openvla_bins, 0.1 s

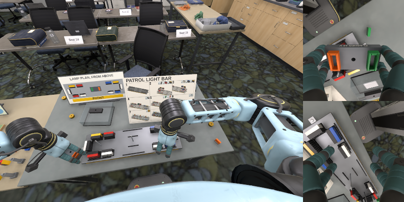R 62 187 487, 0 69 73, -33 69 -65, 68, tips 19 -42 131, 19 42 131, -19 42 131, -19 -42 131. L -360 226 496, -1 61 79, -93 -30 22, 95, tips 19 55 132, 19 -56 133, -19 -56 133, -19 56 133. Base. Camera 1531, 0 -61 -79

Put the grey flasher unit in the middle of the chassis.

149 129 136 130 150 153 158 128 128 128 128 128 128 128 128 128 128 128 128 150 122 133 129 121 119 183 128 128 128 128 128 128 128 128 128 128 128 128 128 128 128
